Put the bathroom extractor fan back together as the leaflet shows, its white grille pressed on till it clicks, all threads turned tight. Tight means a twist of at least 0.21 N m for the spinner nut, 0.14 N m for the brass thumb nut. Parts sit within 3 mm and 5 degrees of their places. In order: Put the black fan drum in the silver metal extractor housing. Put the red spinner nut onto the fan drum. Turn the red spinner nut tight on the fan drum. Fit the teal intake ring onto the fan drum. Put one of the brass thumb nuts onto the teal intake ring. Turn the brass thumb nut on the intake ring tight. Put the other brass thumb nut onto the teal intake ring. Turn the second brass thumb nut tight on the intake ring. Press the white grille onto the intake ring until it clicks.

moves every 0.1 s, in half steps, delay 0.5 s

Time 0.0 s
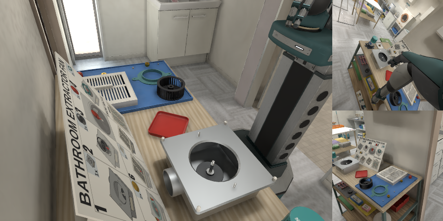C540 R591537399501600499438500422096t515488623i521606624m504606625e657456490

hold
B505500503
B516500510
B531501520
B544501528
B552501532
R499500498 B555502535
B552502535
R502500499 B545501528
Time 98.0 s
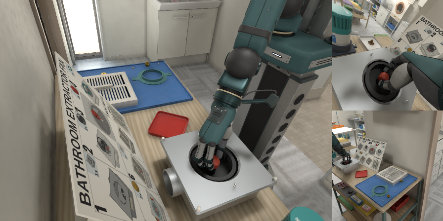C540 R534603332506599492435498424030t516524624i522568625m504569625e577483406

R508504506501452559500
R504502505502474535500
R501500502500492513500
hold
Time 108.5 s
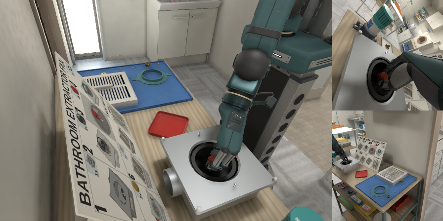C540 R535603331476597504476498403024t515524625i521563626m504562625e579483405

hold
R500498500498506494500t502516496
R498498501496514489500
R496498501495520485500t503518495i499488496m500494497
R496500501493526481500t503516496i499490497m500495498
R497500503492528482500t503517496
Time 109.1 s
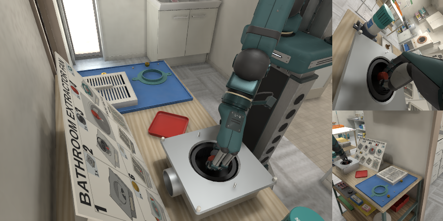C540 R535603331477597504476499403019t515527624i522563625m504560625e579483405

R495500504492528482500t504520494i499489496m500494497
R495500504490528482500t506521494i498487496m500492497
R495500504490528482500t507522493i498486495
R496500506490528482500t509522493m501492497
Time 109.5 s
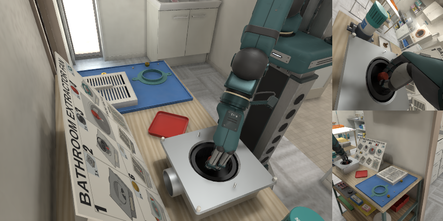C540 R535603331486599503464498407019t514526624i522562625m504560625e578483405

R494500506488528483500
R494500506488528483500
R494500508488528483500
R496502508486528484500t512522493m500490496
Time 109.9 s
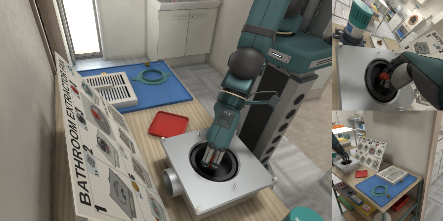C540 R535603331500600498445498416019t511527624i522562625m503561625e577483406

R498502505486528484500
R498500505489524487500
R498500505490518491500
R499500504494510494500t514521493
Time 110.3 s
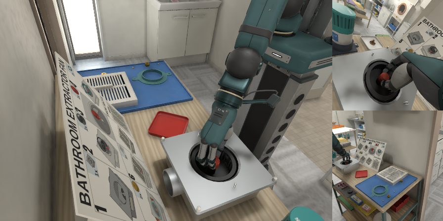C540 R534603332511599488429499430019t510528624i521562625m504561625e577483406

R499500503
Rt516521494i499485494
hold
Rt513516496i499489496m501493497
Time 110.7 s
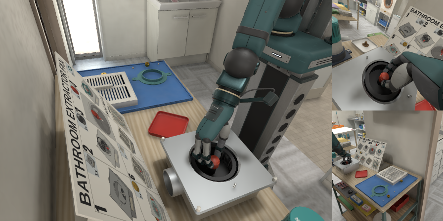C540 R534603332518595476417501444018t509528623i521562625m503561625e576483407

Rt504506499i499496499m500498499
Rt499499500i499501500m500501500
Rt500497500i499503500m500503500
Rt501495500i500505500m500505500
Rt504493501i500507500m500509500
Rt505496501
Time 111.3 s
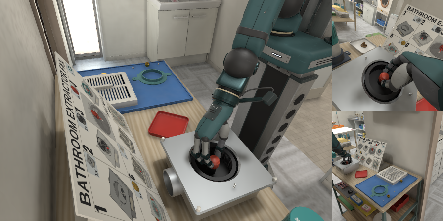C540 R534603332518595474416501446019t510528624i522563625m504562625e576483407

Rt504499501i500502500m501503500
R500500500500500500500t503501500
hold
Rt501501500
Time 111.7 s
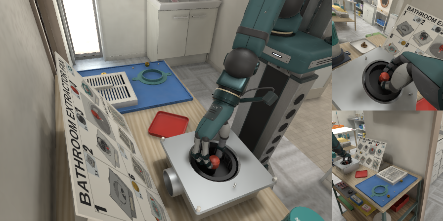C540 R534603332519595474416502446027t509524624i522567626m503566625e576483407

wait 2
R500482500503496503500t500488500i500512500m500512500
R500462500505488507500t500476500i500524500m500524500
R501442502506482513500t501467499i500531499m500530501
R497430510508480516500m500524499
R483440536496490520500i500511498m500513499
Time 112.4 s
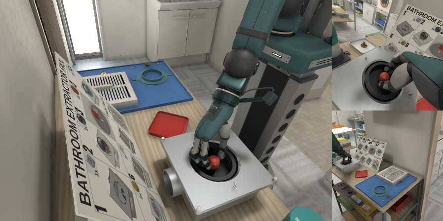C540 R534603332519595474416502446033t515523624i522571626m504571625e576483407

R467458564485500524500t500497499
R458474580479508524500
R455484583477514525500
R455490583477516525500
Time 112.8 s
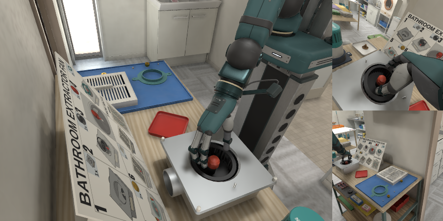C540 R534596332515596478420499440079t515500625i522595626m504594626e578478411

R455492585479516524500
R454490588479518526500
R453492590481518526500
R454496592485520524500
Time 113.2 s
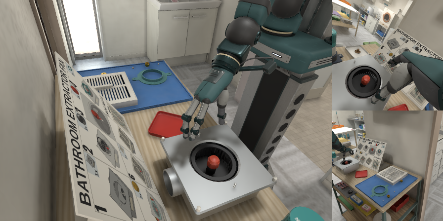C540 R527585344499595470423480440096t515488623i522606624m504606625e580471420

R454500599486522522500
R455504602490524514500
R458508604493524509500
R461512602496526501500
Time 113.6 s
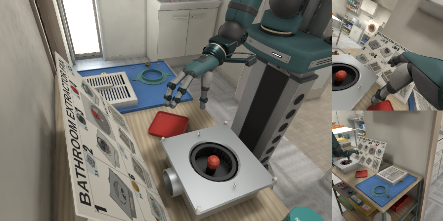C540 R517582362477587456423456454096t515488623i522606624m504607625e576470426

R464518604498526494500
R468522604500526487500
R470524603502528480500
R475526600502526476500
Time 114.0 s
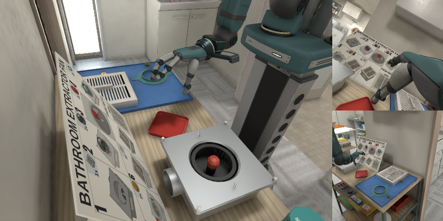C540 R507581382457577454424441472096t515488623i522606624m504607625e567473430

R481528593501526472500
R483528586500526470500
R483528584500524470500
R484526582500524470500
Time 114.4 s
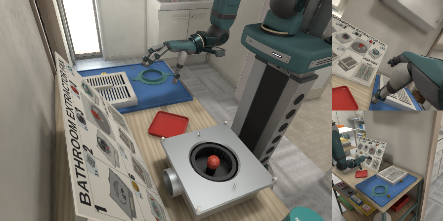C540 R500585404451578461419443488096t515488623i522606624m504607625e562474438

R486526581500524470500
R486526581498524471500
R485524579497524473500
R487522572498522475500
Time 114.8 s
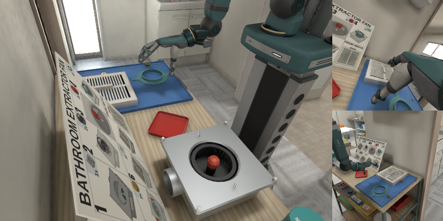C540 R496591424461587469408461504096t515488623i522606624m504607625e561472447

R490520563497518480500
R494514549499514485500
R497508533499508490500
R498504518500504494500
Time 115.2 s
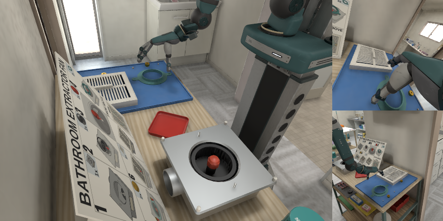C540 R494597441477594474404482522096t515488623i522606624m504607625e561471455

hold
hold
R501500502
hold
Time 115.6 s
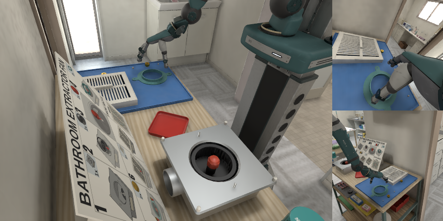C540 R492602453488596474406498535096t515488623i522606624m504607625e560472460

hold
R501518502498502501500
R501538502497504503500
R499548503496504501500
R498548501
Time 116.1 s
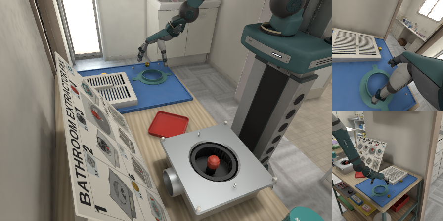C540 R492602456490596474407500537096t515488623i522606624m504607625e560472461

R500542500
R500532500
R501518502
hold
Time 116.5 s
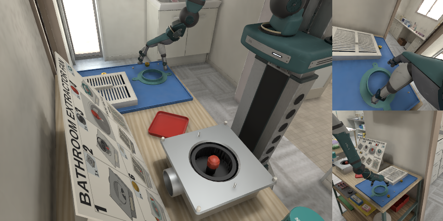C540 R492608456488596473408500539096t515488623i522606624m504607625e556475461

hold
R500500500500500500500
Rt500510501i499495501m499493500
Ri499488501m499487500
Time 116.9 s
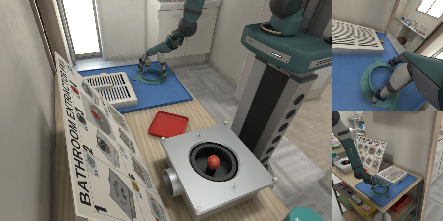C540 R491616456488595472408500539096t515488623i522606624m504607625e549481462

Rt500508501i500488501m500488500
Rt500500501i501500500m500494500
Rt500507501i500500501m500500501
Rt500513502i499497501
Rt500513501i499494501m500499500
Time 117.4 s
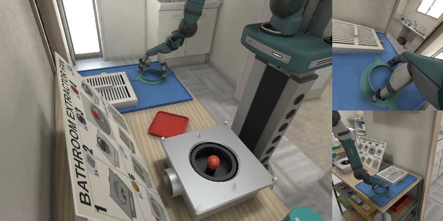C540 R491616456488595473408499539094t515493624i521602625m504604625e548482462

R499502498502496499500t500510501m500496500
R499502498506492498500m500495500
R499502498509488497500
R499502496513482495500t499509501
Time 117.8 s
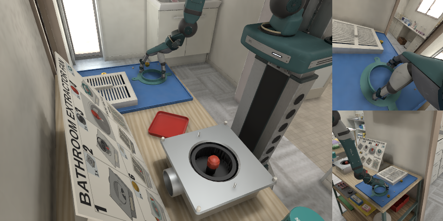C540 R491616456488595473408500539088t516495624i521599626m504599625e549482462

R498502494517478494500
R498502494520474495500
R498502494520472495500
R499504496522470497500
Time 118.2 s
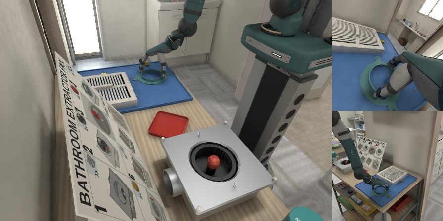C540 R491616456490596475407499536087t516496624i521599626m504599625e549482462

R501504496521470499500
R500504494521470499500t497510501i501493501
R500504494522470501500
R501504496522470501500
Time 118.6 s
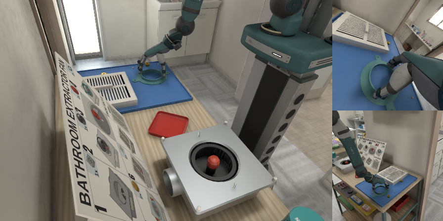C540 R491616456496599487402499519087t516496624i521599625m504599625e549481461

R502502495522470501500
R502502495520472502500t501510501i499493501m500497500
R501504497511484501500
hold
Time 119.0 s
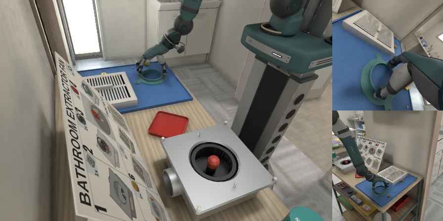C540 R491616455498600502400498496087t515496624i522599625m504599625e550481460

R500504500497504497500
R498504501492510496500
R499504503493510498500
R501504502495508498500
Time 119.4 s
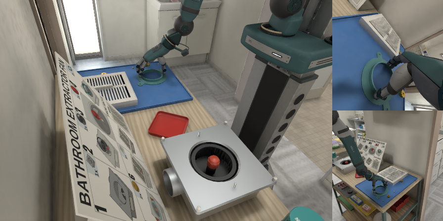C540 R491616455495599516403499476087t514496624i522599625m504598625e550481458

hold
Rt502510501
hold
hold
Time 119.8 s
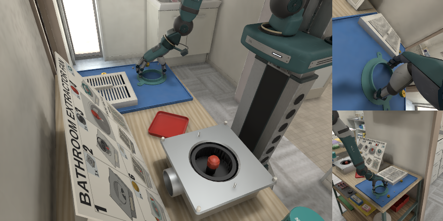C540 R491616455496599513402499479087t514496624i521599625m504598625e550481458

R501484502t503514502i499490502m501496501
R502464499t503516502i499489502m501495500
R505448483500496500500t501516502
R512442462500490500500m500495500
R522454435500484500500
R531468413500480500500
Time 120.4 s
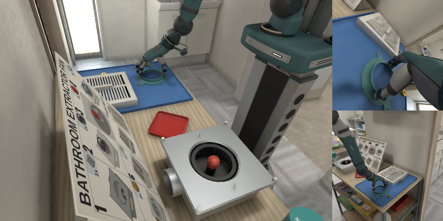C540 R491616455497599512402499482087t514496624i522599625m504599625e550481458

R534476403499476498500
R536476401499476498500
R537476398500474500500
R537476398500474500500t499515501
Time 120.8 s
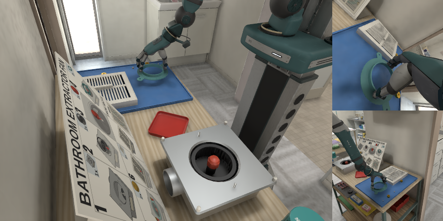C540 R493606451497599512402500478087t516496624i521598625m504598625e558473457

R537476398499474498500
R536478396497476499500
R536476396498476501500
R536476396498474501500
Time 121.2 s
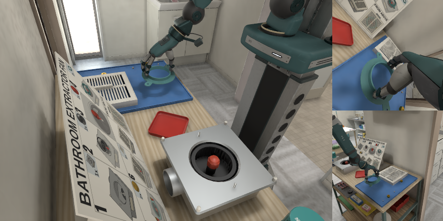C540 R500600432495599511408500462087t516496624i521598625m504598625e565468449

R538480396500474500500
R538482396499476498500
R538486396497476499500
R540492395498476501500
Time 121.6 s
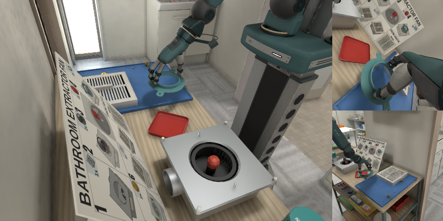C540 R507595411493599510417500445087t515496624i521598625m504598625e572466442

R540498395498478501500
R538502396499478498500
R538504396499480498500
R540504395498480501500
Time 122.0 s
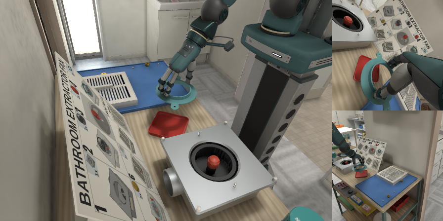C540 R514590389491599509429500430087t515496624i521598625m504598625e578465436

R540504395498480501500
R539504400498482501500
R536504409498484501500
R530502422500488500500
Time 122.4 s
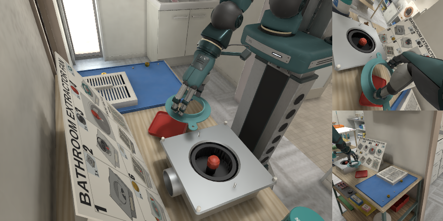C540 R522589368490599508442500419087t515496624i521598625m504598625e579467428

R524502441499492498500
R516502461498494501500
R510500480
hold
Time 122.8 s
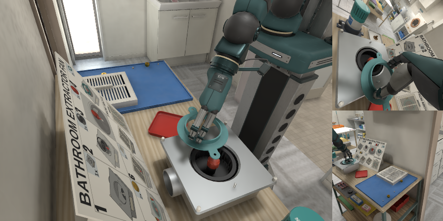C540 R530590346489599506455500411087t515496624i521598625m504598625e580472418

hold
hold
R503508501501496502500
R503516501501494504500
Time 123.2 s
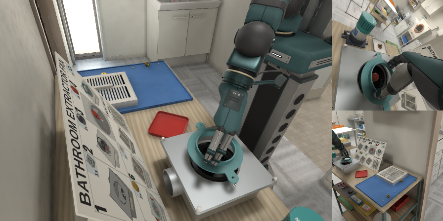C540 R534591333489599505461500408087t515496624i521598625m504598625e581476411

R502520499501494504500
R502518499
R500516500
R501514502
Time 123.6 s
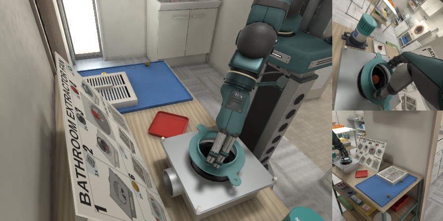C540 R535591332488599504462500407087t515496624i521598625m504598625e581476411

R500514500
R500514500
R500508500
hold
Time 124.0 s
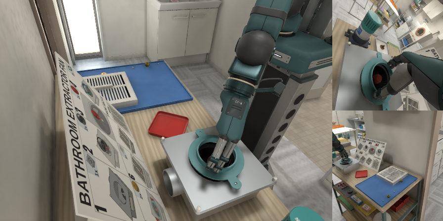C540 R535595332486599505465500406086t515496624i521598625m504598625e581478409

hold
R500502500t500507501i500494501m501498500
Rt501500500i501500500m501500500
Rt500498500i500502500m500502500
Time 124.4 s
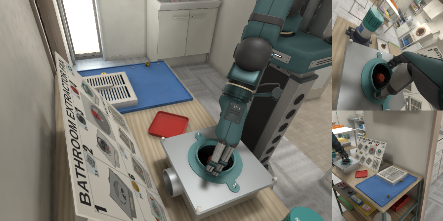C540 R535598332486599505465500406087t515496624i521598625m504598625e580480408

Rt500496500i500504500m500504500
Rt500494499i499506499m500506500
Rt501496499i500502499m500504500
Rt501499500
Ri500499500
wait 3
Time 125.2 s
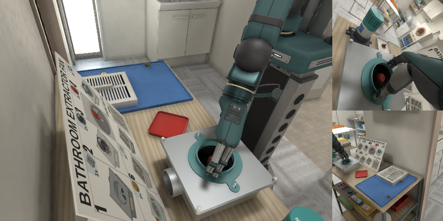C540 R535598332486599505465500406096t514491624i521604625m504602625e580480408

hold
R501496502
R501490502
R500478500
R498468501
R498472501
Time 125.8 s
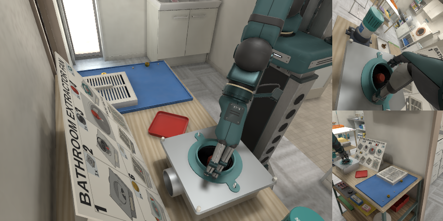C540 R535598332486599505465500406096t515490624i521603625m504604625e580480408

R500486500
hold
hold
hold
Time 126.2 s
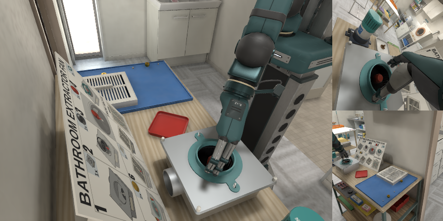C540 R535595332486599505465500406096t515490624i521603625m504604625e580479409

R491496516496504501500t500515501i500486501m500488500
R478492535489508506500
R468488554482514508500t500512500i500488500m500488500
R460488567478518510500t500509499i500490499m500488500
R452486576477522512500t500512500i500489500m500488500
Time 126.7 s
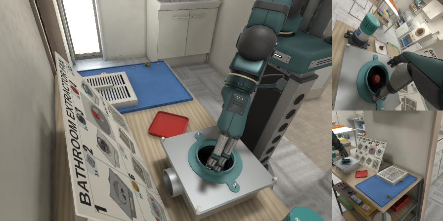C540 R535592332486599505465500406096t515490624i521603625m504604625e581477410

R448486582475522513500t500513500i500488500m500488500
R447486584476524515500t500511500i500488500m500488500
R447486584476522517500t500509500i500495500m500490500
R447486584476524517500t500502500i500495500m500495500
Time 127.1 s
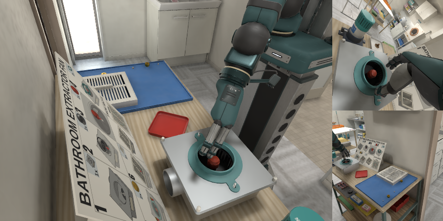C540 R531590338483598498460491409071t516504625i521589626m504592625e581474415

R447488586476524517500t500502500m500497500
R447490590479524518500
R446492595481526517500t500506499i500496499m500497499
R447496599484526514500t500502500i500498500m500499500
